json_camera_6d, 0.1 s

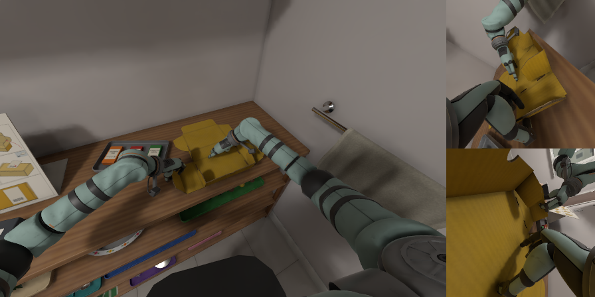R -24 24 720, -22 33 92, -90 30 -33, 52, tips 13 -7 102, 13 80 106, 6 36 62. L -171 99 611, -3 57 82, -69 58 -43, 13, tips 13 -14 90, 16 -43 91, 5 -37 62. Base. Head -13 43. Camera 1420, 2 -68 -74
{"right": {"position": [-0.024, 0.024, 0.720], "rotation": [0.383, 0.895, -0.229, -0.896, 0.300, -0.327], "gripper": 0.052, "thumb": [0.013, -0.007, 0.102], "index": [0.013, 0.080, 0.106], "middle": [0.006, 0.036, 0.062]}, "left": {"position": [-0.171, 0.099, 0.611], "rotation": [0.719, 0.582, -0.381, -0.695, 0.578, -0.428], "gripper": 0.013, "thumb": [0.013, -0.014, 0.090], "index": [0.016, -0.043, 0.091], "middle": [0.005, -0.037, 0.062]}, "base": [0.000, 0.000, 0.000], "head": [-0.229, 0.752]}

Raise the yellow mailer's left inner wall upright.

{"right": {"position": [-0.024, 0.030, 0.727], "rotation": [0.385, 0.892, -0.235, -0.897, 0.302, -0.324], "gripper": 0.052, "thumb": [0.017, -0.006, 0.102], "index": [0.016, 0.079, 0.106], "middle": [0.006, 0.036, 0.062]}, "left": {"position": [-0.171, 0.099, 0.613], "rotation": [0.719, 0.581, -0.382, -0.695, 0.577, -0.430], "gripper": 0.000, "thumb": [0.014, -0.026, 0.088], "index": [0.018, -0.034, 0.086], "middle": [0.005, -0.037, 0.059]}, "base": [0.000, 0.000, 0.000], "head": [-0.229, 0.752]}
